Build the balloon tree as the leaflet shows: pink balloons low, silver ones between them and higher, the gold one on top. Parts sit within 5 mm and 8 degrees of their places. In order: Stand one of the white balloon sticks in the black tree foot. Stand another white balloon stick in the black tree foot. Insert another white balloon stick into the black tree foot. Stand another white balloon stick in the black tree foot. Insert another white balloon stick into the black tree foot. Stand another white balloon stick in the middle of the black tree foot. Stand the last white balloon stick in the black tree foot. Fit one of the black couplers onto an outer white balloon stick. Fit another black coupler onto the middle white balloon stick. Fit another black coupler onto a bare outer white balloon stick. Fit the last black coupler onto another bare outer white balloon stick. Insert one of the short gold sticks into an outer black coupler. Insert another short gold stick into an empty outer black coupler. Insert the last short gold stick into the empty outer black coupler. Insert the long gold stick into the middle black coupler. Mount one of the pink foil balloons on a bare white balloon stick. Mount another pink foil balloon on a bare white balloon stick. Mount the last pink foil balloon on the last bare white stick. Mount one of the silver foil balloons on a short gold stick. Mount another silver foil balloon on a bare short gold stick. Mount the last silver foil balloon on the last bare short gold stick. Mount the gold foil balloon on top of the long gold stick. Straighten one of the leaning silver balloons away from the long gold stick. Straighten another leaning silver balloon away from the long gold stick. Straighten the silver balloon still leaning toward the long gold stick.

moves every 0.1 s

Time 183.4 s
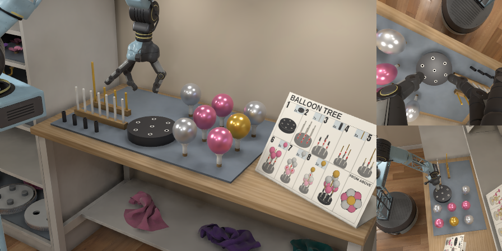C526 R456669684494600500401494515053t500453676i530625657m500530678r470625657e433513611

R481508525500490501500t500512500m500498500
R482507524501491501500t500512500
R482507525501491501500t500501500m500499500
R482508524500491501500t500506499i500498502m500490498r500498502
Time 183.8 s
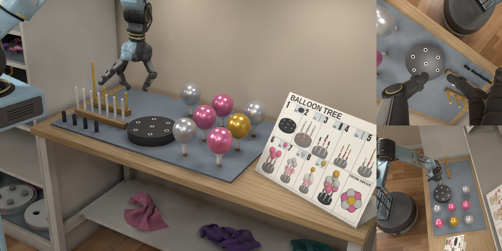C526 R448672694493600500400493501042t500463676i530625657m500528678r470625657e434517618

R481509524500490501500t500502500i500499500m500500501r500499500
R482509524501490501500t500506500m500502501
R482509524501491501500t500501500i500501499m500503501r500501499
R483509523500491501500t500504500i500505496m500502500r500505496
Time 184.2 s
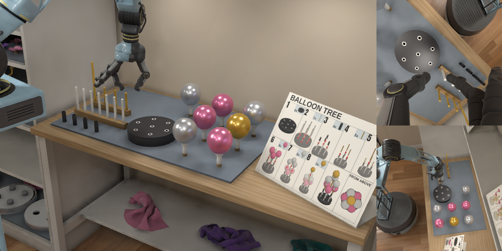C526 R441676702491600499401491489037t500467676i530620661m500527678r470620661e435522626

R483510522500491501500i500505496m500501500r500505496
R485510520500491501500
R487509517500492501500t500501500
R489509515500492500500
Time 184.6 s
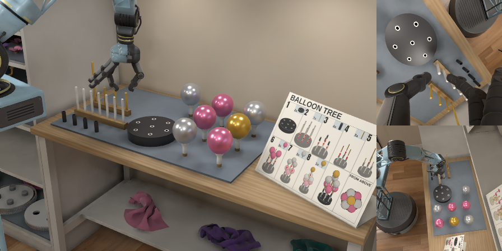C526 R434680711490599497404490475035t500469676i530624658m500528678r470624658e437527633

R491509511500493500500
R495508507501495500500
R497508504501497501500
R498508501500498501500
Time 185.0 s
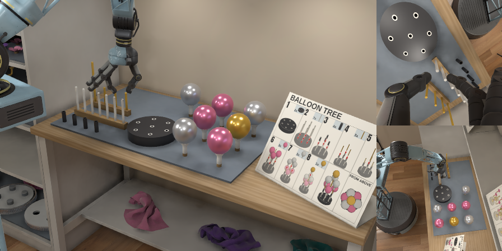C526 R432683714490599497406489469035t500469676i530623658m500528678r470623658e437531637

R500507500
R500505500
hold
R500501500
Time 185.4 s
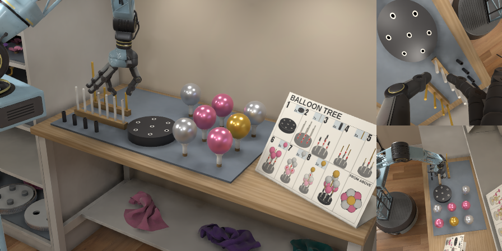C526 R432686714490599496406489468035t500469676i530623658m500528678r470623658e438532638

hold
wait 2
R500505500t500502500m500498500
R501511499t500505500m500495500
R501516499500499500500
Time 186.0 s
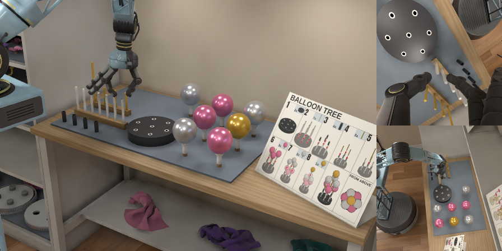C526 R432688714490599496406489468032t500471676i530623658m500526678r470623658e439534638

R501517500t500505500m500495500
R501515500t500505500m500495500
R500513500t500505500m500495500
R500509500t500505500m500495500
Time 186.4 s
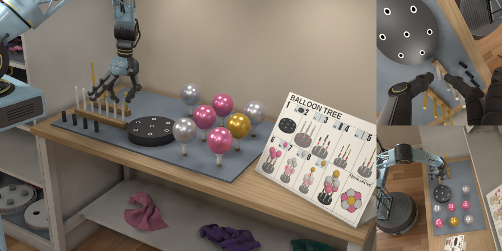C526 R432694714489599496406489467021t500476676i530623658m500520678r470623658e440538641

R500505500t500505500m500495500
R500502500t500505500m500495500
Rt500505500m500495500
Rt500505500m500495500
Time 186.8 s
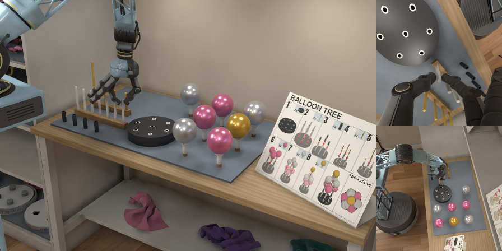C526 R432696714490599496406489467010t500482676i530623658m500515678r470623658e441539642

Rt500505500m500495500
Rt500503499i500501499m500494498r500501499
Rt500510495i500498501m500482491r500498501
Rt500518491i500494505m500471484r500494505
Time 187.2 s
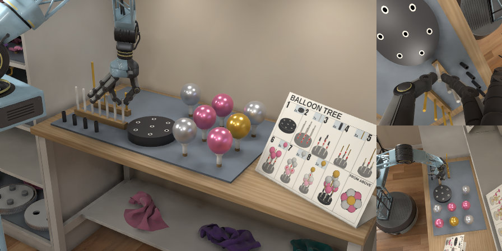C526 R432696714490599496406489467005t500484676i530622659m500512678r470622659e441538642

Rt500520490i500492507m500469482r500492507
R500499500t500520490i500493505m500469483r500493505
R500492500i500494504r500494504
R500484500i500495503r500495503
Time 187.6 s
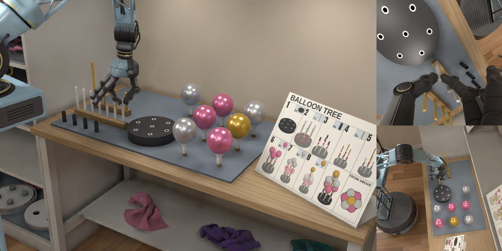C526 R432695714490599496406489467003t500485675i530611668m500512677r470611668e440538641

R500477500i500493505r500493505
R501473499i500492505r500492505
R507469496
R515466493i500499500r500499500
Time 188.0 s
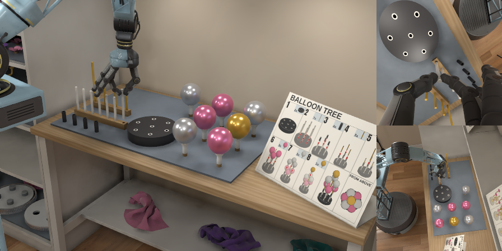C526 R433684714490599496406489467003t500485675i530603673m500512677r470603673e438531636

R522467490i500499500r500499500
R525469489i500498501r500498501
R524474489i500496502r500496502
R521480490
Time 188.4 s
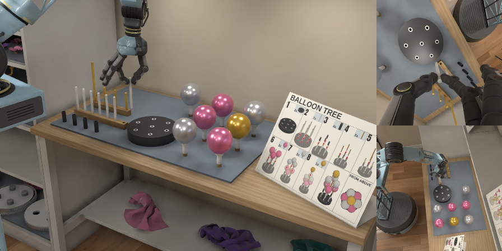C526 R443671709490599497406489467003t500485675i530601674m500512677r470601674e439525626

R516489493
R512496495i500497501r500497501
R505503497
R502506499
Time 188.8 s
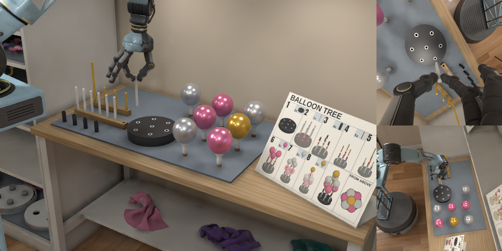C526 R448669707489599496406489467003t500485675i530598675m500512677r470598675e440524623

R500505500i500497501r500497501
hold
hold
hold
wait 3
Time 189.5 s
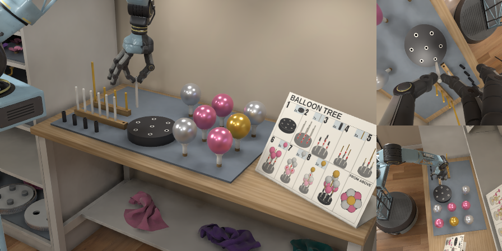C526 R448670707490599496406489467003t500485675i530595676m500512677r470595676e440525624

R500508500
R500516500500500499500
R500524500
R499527500501500500500
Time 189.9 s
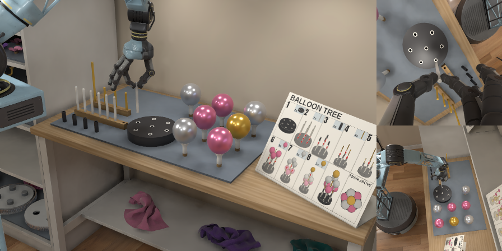C526 R448677707490599496406489467003t500485675i530595676m500512677r470595676e442528626

R500527499
R500523499
R499517500
R500511500500500499500
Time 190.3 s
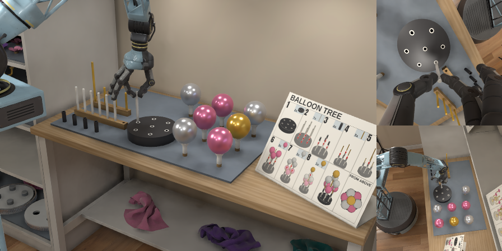C526 R448686707490599497406489467003t500485675i530595676m500512677r470595676e445533629

R500508500
R500506500
R500504500
hold
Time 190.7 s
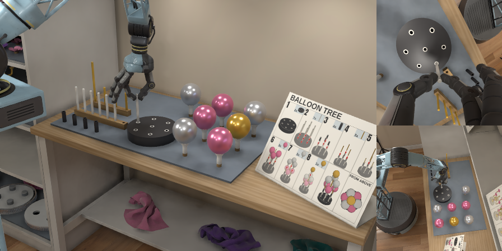C526 R448688707491600497406490467003t500485675i530595676m500512677r470595676e445535631

hold
hold
R500505500
R500510499
R500513500
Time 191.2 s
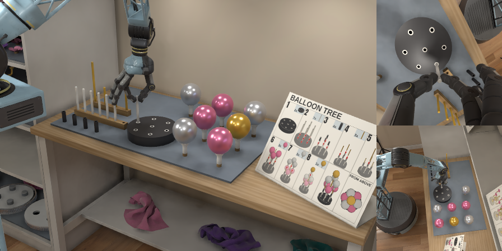C526 R448691707491600497406490467003t500485675i530595676m500512677r470595676e445536632

R500512500
R500510500
R500506500
hold
R499502500
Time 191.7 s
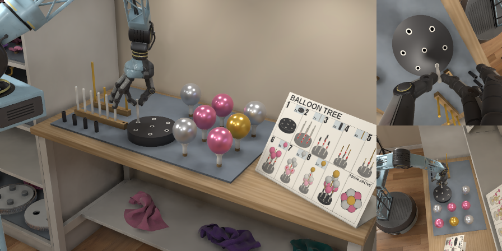C526 R448694707491600497406490467003t500485675i530595676m500512677r470595676e446538633

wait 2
Rt500515494m500476489
Rt500505498m500491497
Rt500499500m500500501
Rm500501500
Rt500499500
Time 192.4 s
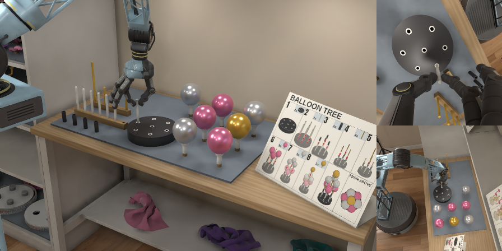C526 R448694707491600497406490467007t500484675i530595676m500514678r470595676e446538633

Rm500500499
Rt500497500m500502499
Rt500492500i500510495m500508499r500510495
Rt500486500i500519489m500512499r500519489
Rt500487500i500520488m500513500r500520488
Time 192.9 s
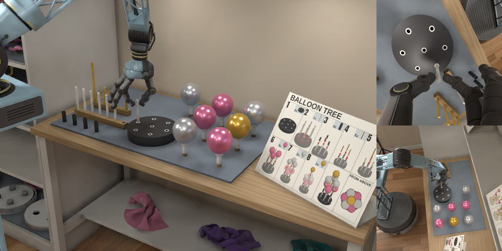C526 R448694707491600497406490467015t500480675i530599674m500518677r470599674e446538633

Rt500492501i500519487m500508501r500519487
Ri500513491m500504501r500513491
Ri500509493r500509493
hold
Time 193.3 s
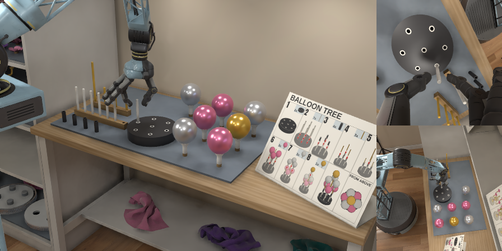C526 R448694707491600497406490467035t500469676i530623659m500528678r470623659e446538633

R500499499
R500493499i500501499r500501499
R500486500
R498476501
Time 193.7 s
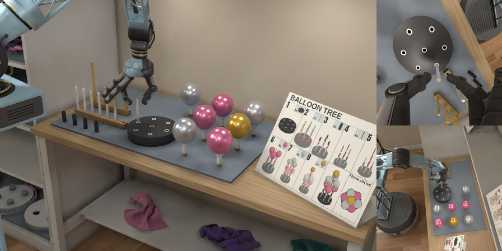C526 R448693707491600497406490467035t500469676i530624657m500528678r470624657e446537632

R494470503
R485470508
R474475514
R465487519
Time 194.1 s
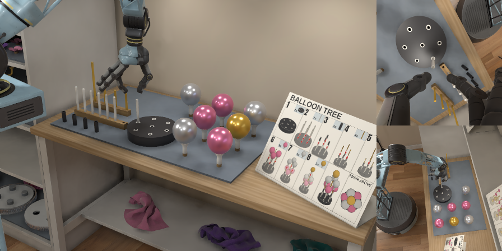C526 R442680710491600497406491467035t500469676i530624657m500528678r470624657e440529631

R461499521499501501500
R464507519
R471511516
R479513511
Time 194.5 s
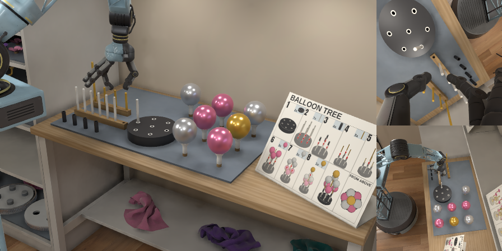C526 R427682717490599496406490468035t500469676i530624657m500528678r470624657e435530639

R486514507
R493512503
R497509501
hold
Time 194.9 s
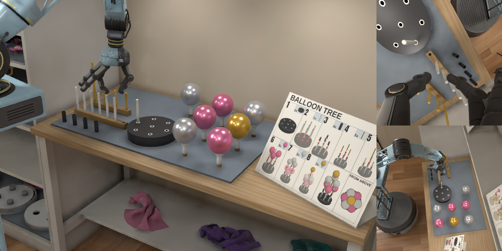C526 R423686719490599496406489468035t500469676i530624657m500528678r470624657e434533643

hold
hold
hold
hold
R501508500t500504500m500497500
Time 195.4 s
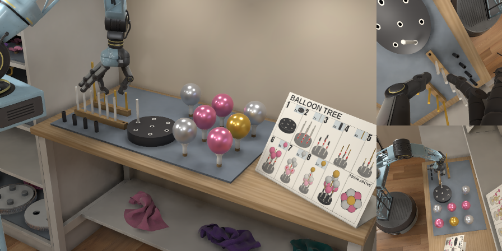C526 R423687719490599496406489468035t500469676i530624657m500528678r470624657e434533643

R501515500t500506500m500495500
R501519500
R500517500t500506500m500495500
R500513499t500505500m500495500
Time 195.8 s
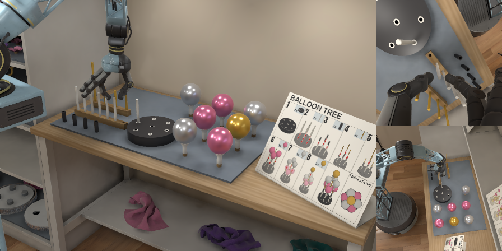C526 R423694719490599496406489468025t500475676i530624657m500523678r470624657e436537646

R500509500t500505500m500495500
Rt500505500m500495500
R500501500t500505500m500495500
Rt500505500m500495500
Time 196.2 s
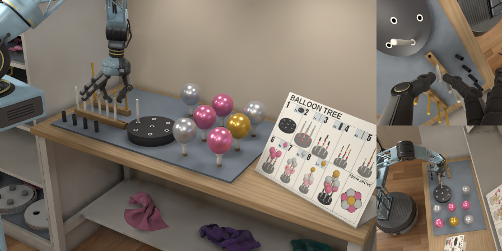C526 R423696719490599496406489468014t500480676i530624657m500518678r470624657e436538648

Rt500505500m500495500
Rt500505500m500495500
Rt500502500m500499500
Rt500507497i500498502m500488495r500498502
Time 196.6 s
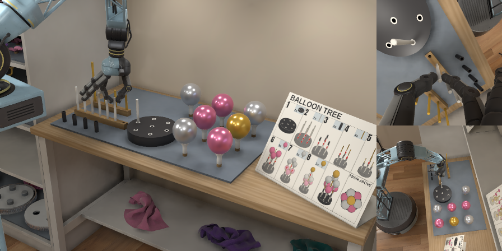C526 R423696719490599496406489468007t500484676i530624657m500515679r470624657e436538648

Rt500515493i500493506m500476488r500493506
R500499500t500521489m500468482
R500492500i500492506r500492506
R500483500t500521490i500492506m500469483r500492506
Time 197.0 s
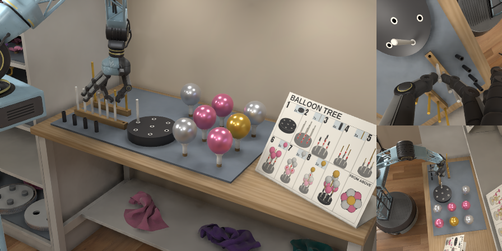C526 R423695719490599496406489468003t500486675i530618663m500513677r470618663e436538647

R500475500t500520490i500492506r500492506
R501471498i500492505r500492505
R507469490i500492505r500492505
R515468480i500492505r500492505
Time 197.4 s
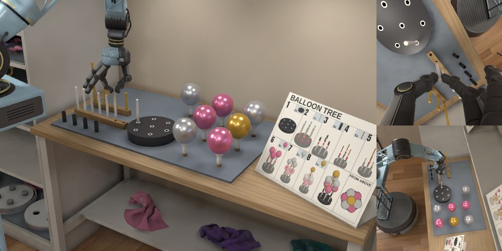C526 R424684718490599497406490468003t500486675i530608670m500513677r470608670e434530641

R524470470i500492505r500492505
R529473464i500492504r500492504
R530477461
R530480462
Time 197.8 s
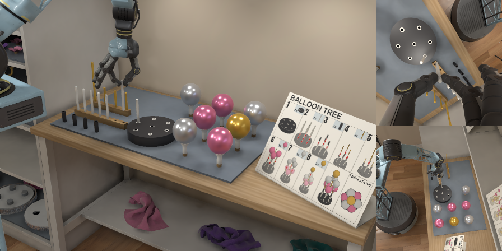C526 R434673707490599497406490468003t500486675i530599674m500513677r470599674e436521625

R528485465i500496501r500496501
R524490470
R518496477
R513501484
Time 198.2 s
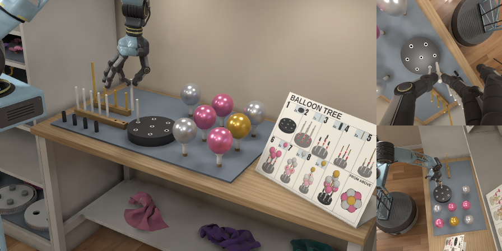C526 R446667692490599497406489468003t500486675i530594676m500513677r470594676e437517613

R507506492
R503508497
hold
R500502500
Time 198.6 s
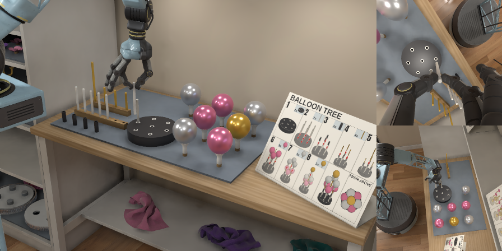C526 R448670690490599497406489468003t500486675i530594676m500513677r470594676e439518613

R500500500500500499500
hold
hold
hold
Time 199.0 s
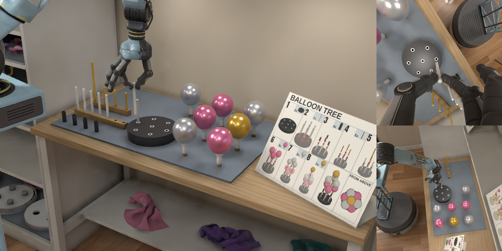C526 R448670690491600497406490468003t500486675i530594676m500513677r470594676e438518613

hold
R499508500
R499516500
R499524500
